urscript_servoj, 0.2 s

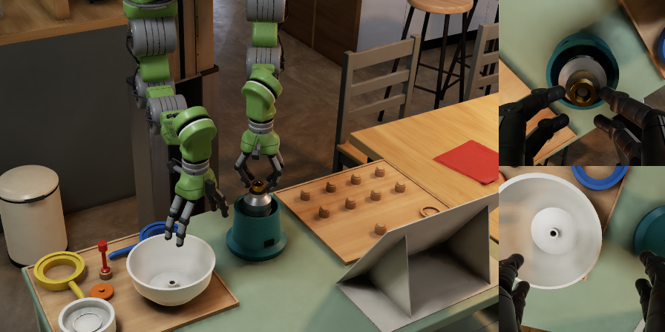R joints 23 -5 85 38 105 165 -16, 493 -369 183, 0 0 -100, -14 99 0, 126, tips 18 -74 147, 18 74 147, -18 74 147, -18 -74 147. L joints -43 12 84 13 125 141 -153, 450 -141 187, 0 0 -100, -78 -63 0, 37, tips 19 27 147, 18 -26 147, -18 -23 145, -18 23 145. Torso joints 656. Base. Camera 1540 -1131 1144, -64 56 -53, 65 76 2
servoj([0.3936, -0.0794, 1.4876, 0.6600, 1.8301, 2.8815, -0.2807]) # right
rq_move(0) # right
set_thumb([0.018, -0.074, 0.147]) # right
set_index([0.018, 0.074, 0.147]) # right
set_middle([-0.018, 0.074, 0.147]) # right
set_ring([-0.018, -0.074, 0.147]) # right
servoj([-0.7437, 0.2127, 1.4675, 0.2300, 2.1841, 2.4595, -2.6727]) # left
rq_move(180) # left
set_thumb([0.019, 0.027, 0.147]) # left
set_index([0.018, -0.026, 0.147]) # left
set_middle([-0.018, -0.023, 0.145]) # left
set_ring([-0.018, 0.023, 0.145]) # left
set_torso([0.656])
set_base([0.000, 0.000, 0.0000])

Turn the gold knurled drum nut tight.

servoj([-0.7513, 0.2162, 1.4334, 0.2777, 2.1544, 2.4990, -2.4770]) # left
set_thumb([0.018, 0.026, 0.147]) # left
set_index([0.018, -0.027, 0.147]) # left
set_middle([-0.018, -0.025, 0.146]) # left
set_ring([-0.018, 0.025, 0.146]) # left
set_base([0.000, 0.000, 0.0001])
